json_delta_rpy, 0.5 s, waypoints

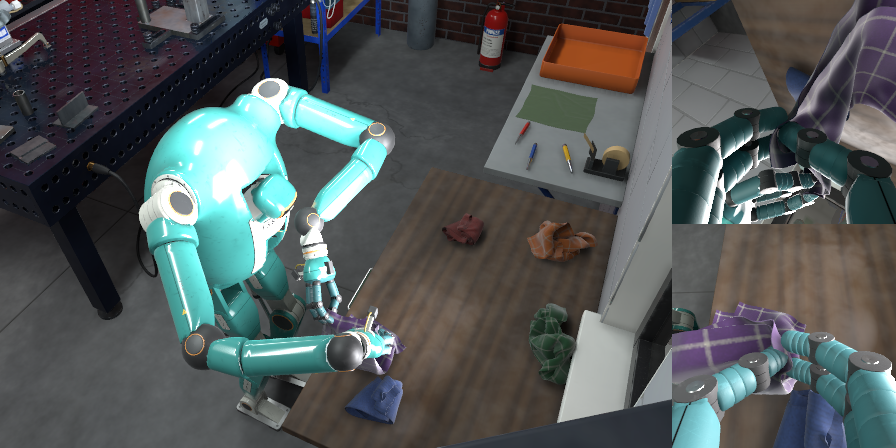R 520 -213 952, 0 71 -71, 100 0 1, 0, tips 0 -6 142, 12 6 144, -12 8 145. L 395 -209 951, 46 -59 -66, 31 81 -50, 0, tips 0 5 142, 12 -6 144, -12 -7 144. Base. Camera 806 -933 2078, -33 63 -70, 91 42 -4

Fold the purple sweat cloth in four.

{"right": {"position": {"x": 0.0, "y": -18.0, "z": -16.2}, "rotation": {"roll": -0.1, "pitch": -0.1, "yaw": -0.1}, "thumb": {"thumb_x": 0.0, "thumb_y": 14.3, "thumb_z": -7.8}, "index": {"index_x": 0.0, "index_y": -12.4, "index_z": -6.1}, "middle": {"middle_x": 0.0, "middle_y": -14.6, "middle_z": -6.9}}, "left": {"position": {"x": 0.2, "y": -18.9, "z": -15.8}, "rotation": {"roll": -0.7, "pitch": -0.8, "yaw": -0.1}, "thumb": {"thumb_x": 0.0, "thumb_y": -15.4, "thumb_z": -8.9}, "index": {"index_x": 0.0, "index_y": 11.8, "index_z": -5.8}, "middle": {"middle_x": 0.0, "middle_y": 13.3, "middle_z": -6.2}}}
